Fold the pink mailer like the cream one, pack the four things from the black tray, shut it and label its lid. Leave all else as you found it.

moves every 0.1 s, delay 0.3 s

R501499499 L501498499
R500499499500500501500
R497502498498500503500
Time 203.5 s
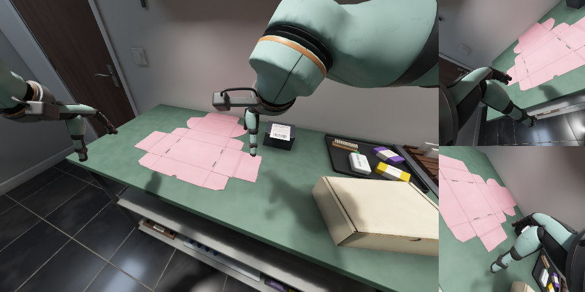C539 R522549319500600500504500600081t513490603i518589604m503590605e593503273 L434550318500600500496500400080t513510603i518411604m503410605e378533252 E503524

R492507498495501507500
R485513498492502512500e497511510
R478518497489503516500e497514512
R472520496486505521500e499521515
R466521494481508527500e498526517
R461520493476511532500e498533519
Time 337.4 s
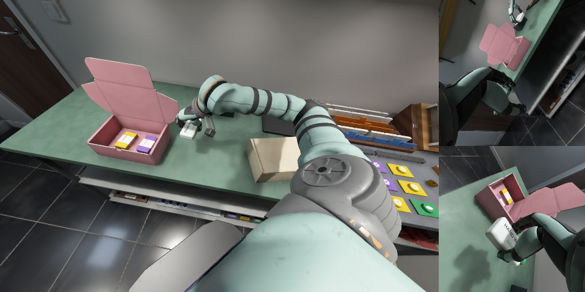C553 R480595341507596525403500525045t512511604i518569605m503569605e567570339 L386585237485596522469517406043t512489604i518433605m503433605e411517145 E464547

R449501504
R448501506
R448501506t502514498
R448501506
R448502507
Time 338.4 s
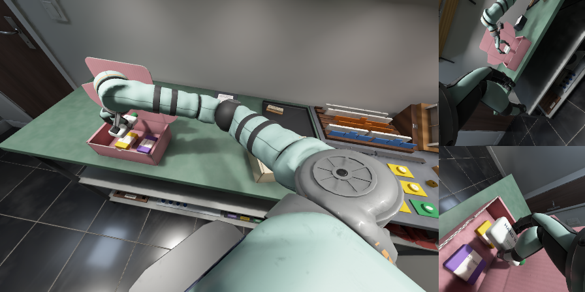C553 R421598343508597525403501525045t513511604i518569605m503569605e510568329 L386585237486596522469517407043t512489604i518433605m503433605e411517145 E464547

R503498502500501501500
R502499501
hold
hold
hold
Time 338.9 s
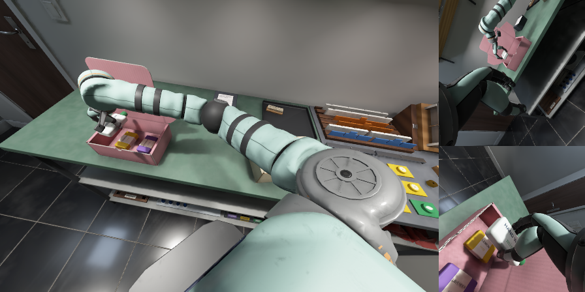C553 R416598344507597525403500525045t513511604i518569605m503569605e508567328 L386585237485596522469517407043t512489604i518433605m503433605e411517145 E464547

hold
R503498501
hold
hold
hold
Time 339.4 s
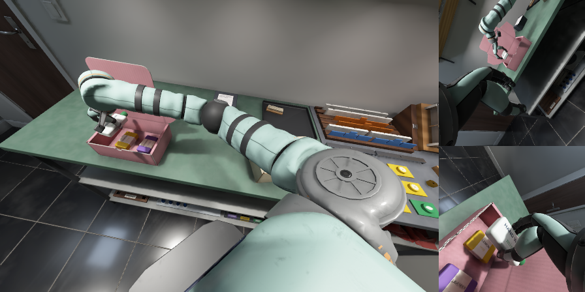C553 R416598344507596525403500526045t513511604i518569605m503569605e509568328 L386585237486596522469517407043t512489604i518433605m503433605e411517145 E464547

R501514499
R501531499
R502537500
R502535500
R502523499
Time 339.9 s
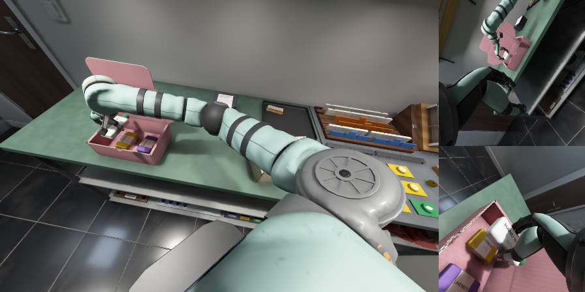C553 R416605344507597525403500526045t513511604i518569605m503569605e509571327 L386585237486596522469517407043t512489604i518433605m503433605e411517145 E464547

R502511499t500511499i500493500m500496500
R502505499t500504500i500498500m500499500
Rt500499500i500501500m500501500
R501499500t500499500i500501500m500501500
Rt500498500i500502500m500502500
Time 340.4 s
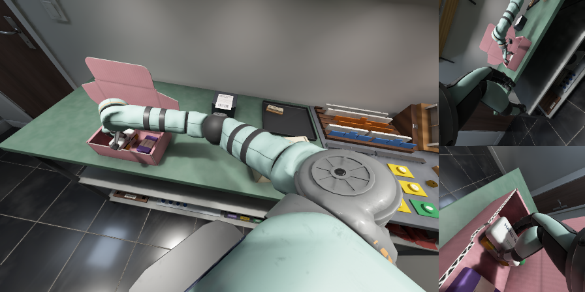C553 R416617344507597525403500526046t513511605i518569605m503569606e510577325 L386585237486596522469517407043t512489604i518433605m503433605e411517145 E464547

Rt500498500i500502500m500503500
Rt500494500i500505500m500506500
R502498500t500494500i500505500
hold
hold
R502491500
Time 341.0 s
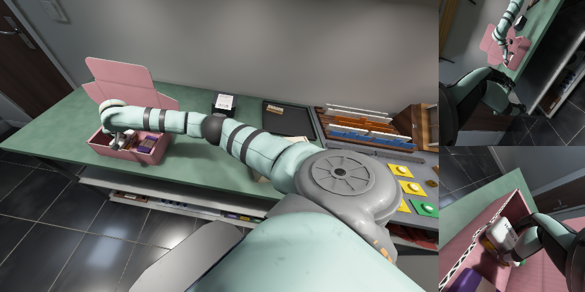C553 R416618344507597525403500526056t513506605i518574605m503575606e510577325 L386585237486596522469517407043t512489604i518433605m503433605e411517145 E464547

R501482500
R502467499
R504454499t500501500i500499500m500499500
R518459498500502500500
R536473496500505500500i500498500
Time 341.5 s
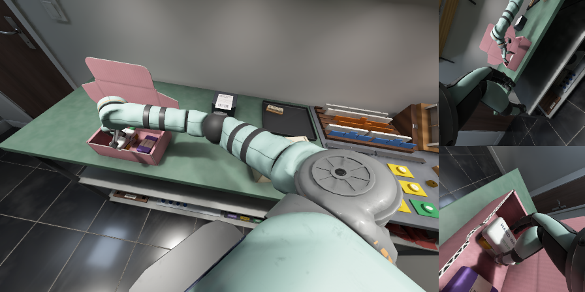C553 R416614345507596525403500526061t513503605i518576605m503576606e510575325 L386585237486596522469517407043t512489604i518433605m503433605e411517145 E464547

R548485495499507500500t500503500i500497500m500499500
R553493495499507500500t500501500i500498500
R554496495500507499500t500502500i500498500
R554497494500507499500t500507500i500495500m500497499
R553497494499508499500t499500500i500499500m500500499
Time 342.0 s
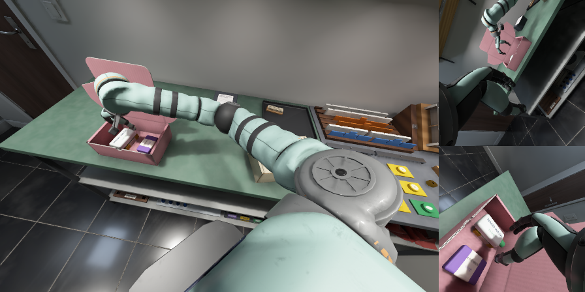C553 R432597343508597525405499533058t513504605i518574605m503575606e525573335 L386585237486596523469517407043t512489604i518433605m503433605e411517145 E464547

R553497494499508499500t500504500i500496500m500498500
R554497495499508499500t500499500i500501500m500498500
R554497497499508499500t500501500m500498500
R553497503499509499500i500501500m500498500
R553497510499510499500
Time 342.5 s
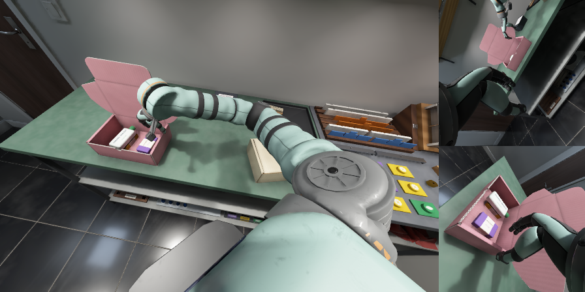C553 R461595340511597524411499545051t513508605i518570605m503574605e549574339 L386585237486596523469517407043t512489604i518433605m503433605e411517145 E464547

R550498518500511499500
R545499526500513499500
R542500532499513499500
R538500536500513500500
R536499538500513500500
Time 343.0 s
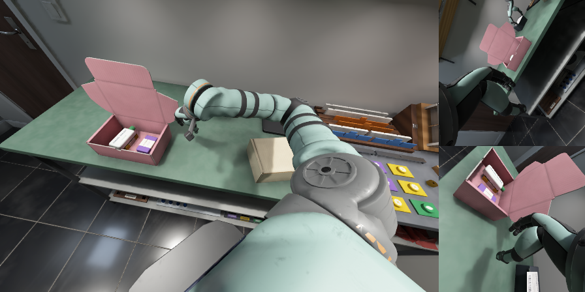C553 R487594344515597521419499559051t513508605i518571605m503571605e570569339 L386585237486596523469517407043t512489604i518433605m503433605e411517145 E464547

R536499539500513499500
R536499539501513499500
R537499537501513500500
R538499536500514500500
R539499535500514500500
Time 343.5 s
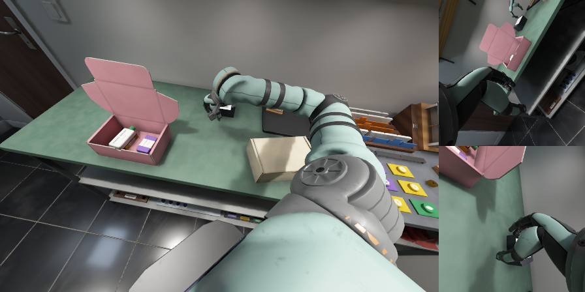C553 R510595366520597515438500579050t513508605i518571605m503571605e590559332 L386585237486596522469517407043t512489604i518433605m503433605e411517145 E464547

R540499534501514500500e510496493
R541499532501515499500e507497495
R542500530501515499500
R543500528501515500500
R545500526501516500500
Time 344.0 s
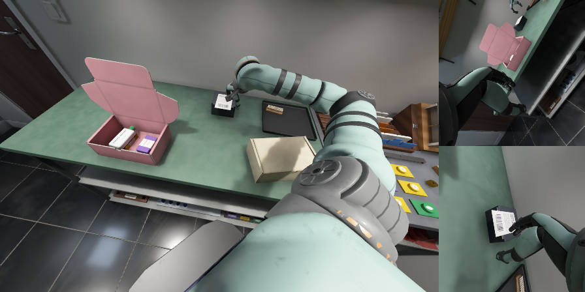C553 R531595387523597509462500592050t513508605i518571605m503571605e597554327 L386585237486596522469517407043t512489604i518433605m503433605e410517145 E464547

R547500524500516499500
R548500521500516499500
R548501519501517500500
R549501518501517500500
R550501517500517499500
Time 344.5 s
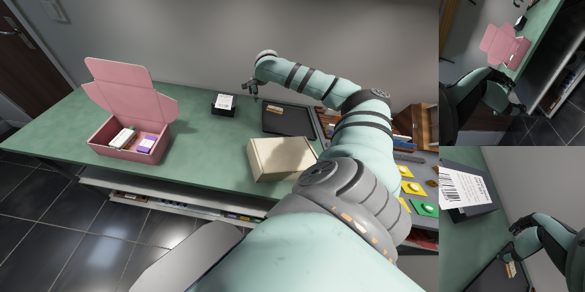C553 R556595402526597502491501600050t513508605i518571605m503571605e601551325 L386585237486596522469517407043t512489604i518433605m503433605e410517145 E464547

R548504516500516499500
R544509515501515499500
R532520510501511499500
R517531505500506499500
R507524501
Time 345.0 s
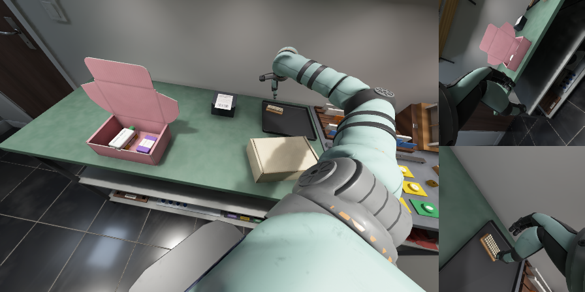C553 R583597412525597494522501597050t513508605i518571605m503571605e600552325 L386585237485596522469517407043t512489604i518433605m503433605e410517145 E464547

R501508499
hold
hold
hold
R500499499
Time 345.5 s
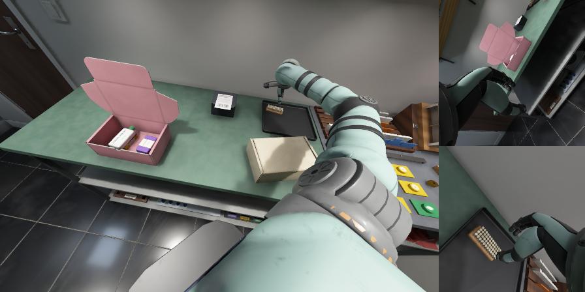C553 R590608414525597492530500595050t513508605i518571605m503571605e599557326 L386585237485596522469517407043t512489604i518433605m503433605e410517145 E464547

R499499499
hold
R499498498
hold
hold
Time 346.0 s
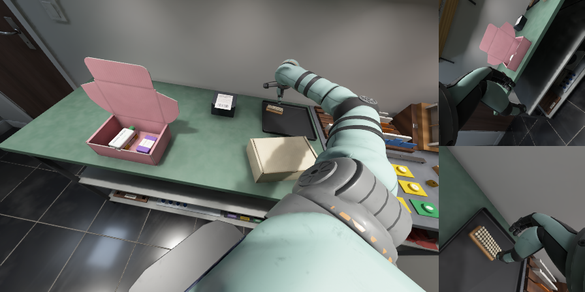C553 R590608414525596492530500595050t513508605i518571605m503571605e599557326 L386585237485596522469517407043t512489604i518433605m503433605e410517145 E464547

R499506499498501495500
R498514499496502489500
R496518499496502487500
R496519498496502488500
R498520498498501492500
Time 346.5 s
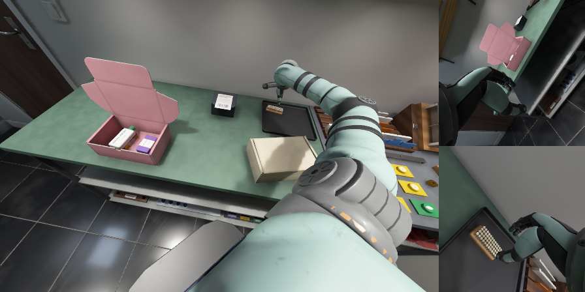C553 R590609414528596490531501595050t513508605i518571605m503571605e597559327 L386585237485596522469517407043t512489604i518433605m503433605e410517146 E464547

R499520498499500496500t500502500i500497500m500497500
R500516498t500504500i500495500m500495500
R501509499t500504500i500495500
R500503499i500498500m500499500
Rt500507499i500496500m500498500
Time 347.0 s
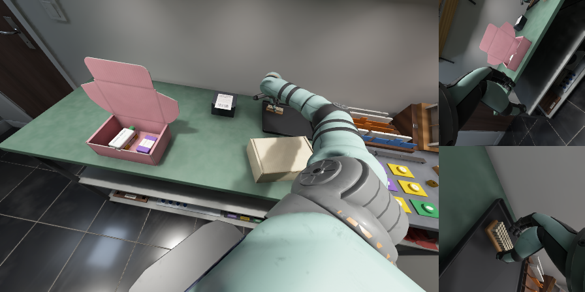C553 R589620413544588484533500594050t513508605i518570605m503570605e590567330 L386585237485596522469517407043t512489604i518433605m503433605e411517145 E464547

Rt500501500i500499500m500499500
Rt500505500i500496500m500497500
Rt500501500i500498500m500498500
Rt500504500i500495500m500493500
Rt500504500i500495500m500495500
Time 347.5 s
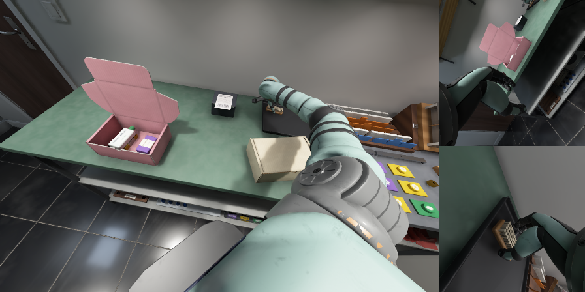C553 R589623413544588484533500594038t513515604i518564605m503566605e589568330 L386585237485596522469517407043t512489604i518433605m503433605e411517145 E464547

Rt500504500i500495500m500495500
Rt500501500i500499500m500501500
Rt500507499i500496499m500499500
Rt501512497i500493498m500497499
Rt501514497i500491498m500496499
hold
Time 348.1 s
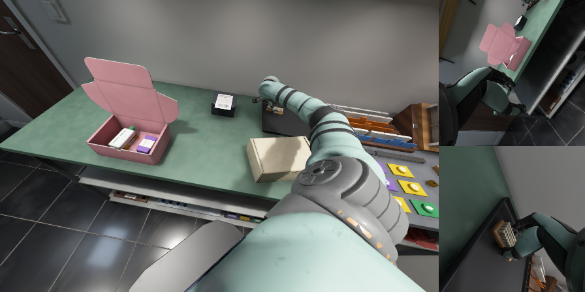C553 R589623413544588484533500594032t513517605i518561606m503561605e589568330 L386585237485596522469517407043t512489604i518433605m503433605e410517145 E464547

Rt501514497i499490498m500495499
hold
hold
R501483499
R501467499
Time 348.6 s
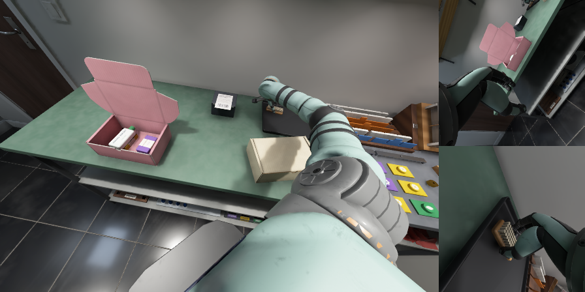C553 R589623413544588484533500594029t513518604i518560605m503559605e589568330 L386585237485596522469517407043t512489604i518433605m503433605e410517145 E464547

R500456499
R498451498
R487453494500496500500
R473461489500491500500
R461475485500487500500
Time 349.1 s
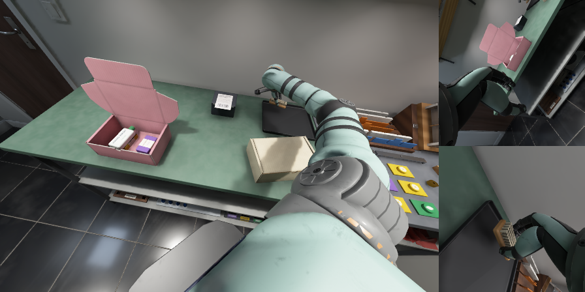C553 R588606413544588484533500594028t513519604i518560605m503558605e592560330 L386585237485596522469517407043t512489604i518433605m503433605e410517145 E464547

R453489482500484500500
R450496480500483500500
R449498479499482500500
R450499478499482501500e496501503
R450500477500483501500
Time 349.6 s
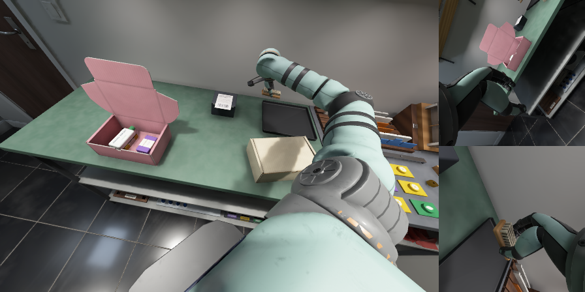C553 R567595406547588497508499600028t513519604i518560605m503558605e595556329 L386585237485596522469517407043t512489604i518433605m503433605e410517145 E464547

R451500474500483501500
R453499471499483501500
R455499468499484500500
R456499467499484500500
R457499465500484501500
